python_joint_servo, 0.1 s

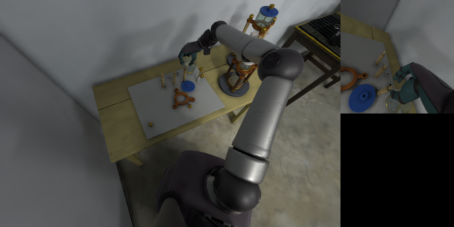R joints 0 62 40 56 4 58 -78, 619 313 155, -1 4 -100, -9 100 4, 27, tips 15 26 125, 24 68 125, 6 68 126, -10 40 66, -21 39 60. Torso joints 604. Camera 2 177 749, 42 16 -89, 36 -93 0
arm.servo_j([-0.007, 1.080, 0.699, 0.985, 0.075, 1.012, -1.363])
arm.gripper.move(0.027)
arm.move_thumb(0.015, 0.026, 0.125)
arm.move_index(0.024, 0.068, 0.125)
arm.move_middle(0.006, 0.068, 0.126)
arm.move_ring(-0.010, 0.040, 0.066)
arm.move_little(-0.021, 0.039, 0.060)
torso.move(0.604)

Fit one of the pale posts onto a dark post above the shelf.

arm.servo_j([-0.007, 1.085, 0.700, 0.983, 0.073, 1.010, -1.370])
arm.move_thumb(0.014, 0.026, 0.124)
arm.move_middle(0.006, 0.068, 0.125)
arm.move_little(-0.022, 0.039, 0.059)
